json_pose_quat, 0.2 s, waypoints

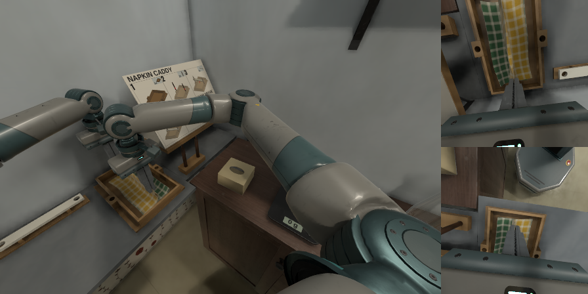R 546 -17 86, 0 0 -100, -39 92 0, 2. L 740 65 86, -1 0 -100, -39 92 0, 2. Base. Camera 130 -45 534, 67 -41 -62, -53 -85 0
{"right": {"position": [0.546, -0.017, 0.086], "rotation": [0.001, -0.197, 0.980, 0.001], "gripper": 0.002}, "left": {"position": [0.740, 0.065, 0.086], "rotation": [0.002, 0.197, -0.980, -0.002], "gripper": 0.002}, "base": [0.000, 0.000, 0.000]}

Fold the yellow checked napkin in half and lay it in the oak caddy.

{"right": {"position": [0.560, -0.051, 0.050], "rotation": [0.002, -0.197, 0.980, 0.001], "gripper": 0.000}, "left": {"position": [0.754, 0.030, 0.050], "rotation": [0.000, 0.197, -0.980, 0.000], "gripper": 0.000}}
